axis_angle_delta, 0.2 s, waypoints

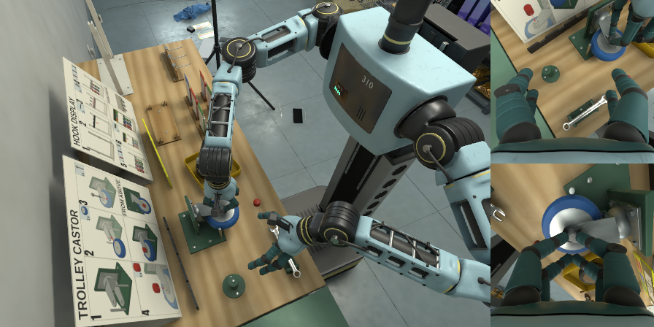R 494 30 903, -4 -7 -100, 89 -46 0, 8, tips 18 -12 130, 19 12 130, -19 6 128, -19 -6 129. L 449 206 964, 54 -36 -77, -56 -83 0, 112, tips 19 64 131, 19 -64 131, -19 -64 131, -19 64 131. Base. Camera 596 440 1672, -23 -54 -81, -93 38 1

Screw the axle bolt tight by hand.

right position: -0.8 0.7 -0.1; rotation: 0.00 0.00 -1.00 37.5; gripper: 0.0; thumb: 0.0 0.8 -0.3; index: 0.0 -1.1 -0.5; middle: 0.0 -0.6 -0.3; ring: 0.0 0.5 -0.2
left position: 0.0 0.0 0.0; index: 0.0 -0.1 0.1; ring: 0.0 0.1 0.0
base: 0.0 0.0 0.0
